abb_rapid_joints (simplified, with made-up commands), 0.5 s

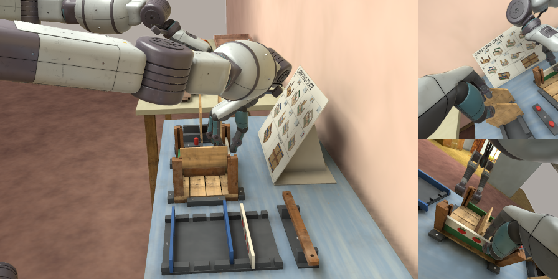R joints 103 -4 -86 35 108 -103 -125, 765 118 87, -4 1 -100, -97 25 4, 7, tips 22 43 153, 30 70 154, 6 71 154. L joints 90 70 -66 102 68 -49 19, 774 412 207, 6 -1 -100, -96 26 -6, 22, tips 22 -37 153, 29 -79 155, 5 -79 154. Torso joints 408. Base. Camera 353 -1053 623, 27 88 -38, 95 -30 -3
T_ROB_R: MoveAbsJ [103.4,-4.2,-86.1,34.8,108.3,-103.2,-125.3], v10, fine, tool0;
T_ROB_R: g_MoveTo 6.9;
T_ROB_R: Set_thumb [21.7,43.3,153.0];
T_ROB_R: Set_index [29.9,70.5,154.5];
T_ROB_R: Set_middle [5.6,70.6,154.3];
T_ROB_L: MoveAbsJ [90.5,70.4,-66.0,101.6,68.1,-49.3,18.5], v10, fine, tool0;
T_ROB_L: g_MoveTo 21.9;
T_ROB_L: Set_thumb [21.6,-36.7,152.9];
T_ROB_L: Set_index [29.5,-78.7,154.7];
T_ROB_L: Set_middle [5.3,-79.3,154.1];
Set_torso [408.0];
Set_base [0.0,0.0,0.0];

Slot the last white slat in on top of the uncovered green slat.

T_ROB_R: MoveAbsJ [104.9,2.2,-83.6,45.6,110.7,-101.2,-114.4], v100, fine, tool0;
T_ROB_R: g_MoveTo 13.4;
T_ROB_R: Set_thumb [21.7,40.9,153.0];
T_ROB_R: Set_index [29.9,74.5,154.5];
T_ROB_R: Set_middle [5.6,75.1,154.3];
T_ROB_L: MoveAbsJ [90.5,70.4,-66.0,101.6,68.0,-49.4,18.6], v10, fine, tool0;
T_ROB_L: Set_thumb [21.7,-37.1,152.9];
T_ROB_L: Set_index [29.5,-78.5,154.7];
T_ROB_L: Set_middle [5.4,-78.6,154.1];
Set_base [0.1,0.0,0.0];
